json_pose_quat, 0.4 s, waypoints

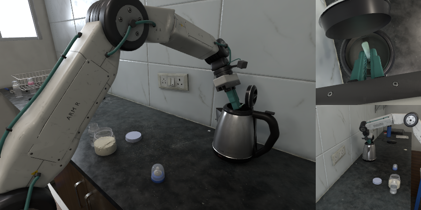R 908 -211 207, -10 -51 -85, -99 5 9, 9. Camera 241 -424 472, 68 63 -37, 67 -74 -3
{"arm": {"position": [0.908, -0.211, 0.207], "rotation": [0.225, 0.673, -0.688, 0.153], "gripper": 0.009}}

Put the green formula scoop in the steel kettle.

{"arm": {"position": [0.904, -0.222, 0.169], "rotation": [0.165, 0.681, -0.705, 0.106], "gripper": 0.007}}
